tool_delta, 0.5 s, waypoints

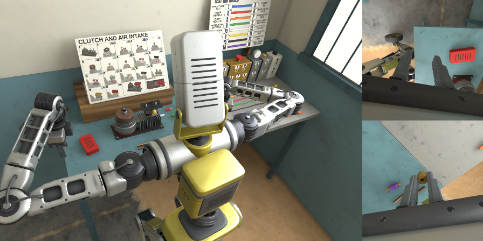R 268 851 936, 1 100 0, 100 -1 -7, 18. L -337 719 574, 0 100 0, -25 0 97, 38. Base. Camera 1696, 7 68 73, 99 -10 0

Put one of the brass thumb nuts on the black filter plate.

R503315439501500500483 L500500500 B500500500
